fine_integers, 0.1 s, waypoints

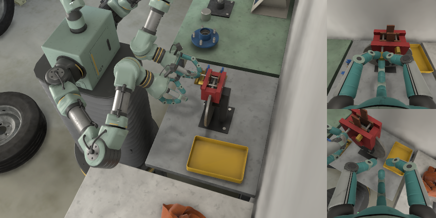R 493 -117 260, 66 30 -69, 17 -95 -25, 25, tips 0 -21 146, 18 10 146, -18 10 146. L 509 24 241, 91 8 -40, 28 -85 46, 7, tips 0 11 145, 9 -4 145, -11 -6 146. Base. Camera 765 -790 1217, -27 51 -82, 93 37 -7
49348,-11675,26038,-26463,-1013,-10418,2490,0,-2082,14635,1753,1003,14619,-1766,1007,14621,50868,2416,24148,23362,7402,15665,680,0,1099,14497,916,-449,14541,-1138,-633,14636,0,0,0

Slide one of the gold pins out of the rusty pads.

49312,-11658,26027,-26497,-892,-10478,2520,0,-2137,14611,1790,1012,14632,-1792,1035,14634,48978,2596,24149,23521,7502,15558,3004,0,-1466,12762,-2413,1396,11547,2301,1330,11568,17,-17,-2
